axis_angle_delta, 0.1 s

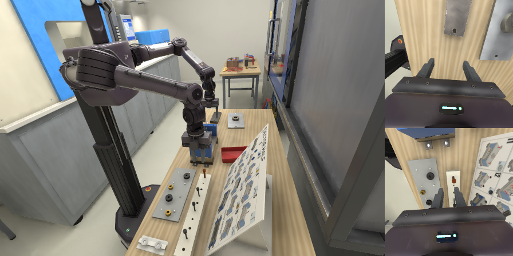R 512 -249 140, 0 -1 -100, 100 -8 0, 26. L 510 263 90, 0 0 -100, 100 -6 0, 72. Base. Camera 644 -829 624, -21 85 -49, 98 18 -10

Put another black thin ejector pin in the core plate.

right position: 0.4 -5.1 -1.2; rotation: 0.43 -0.42 -0.80 0.5
left position: 0.0 0.0 0.0; rotation: 1.00 -0.01 0.00 0.1
base: 0.0 0.0 0.0
